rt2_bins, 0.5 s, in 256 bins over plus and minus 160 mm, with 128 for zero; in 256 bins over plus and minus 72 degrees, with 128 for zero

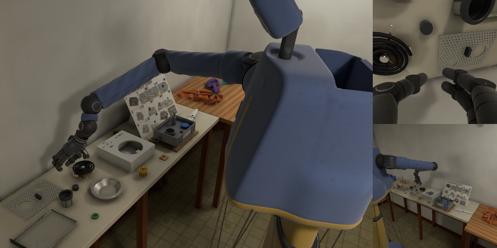R 906 -202 117, 51 2 -86, 43 86 28, 28, tips 0 -26 176, 15 24 178, -15 24 178. Base. Camera 266 954 1108, 6 -86 -51, -99 -11 8

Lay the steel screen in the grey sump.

0 165 192 121 126 161 135 208 128 128 128 128 128 128 128 128 128 128 128 128
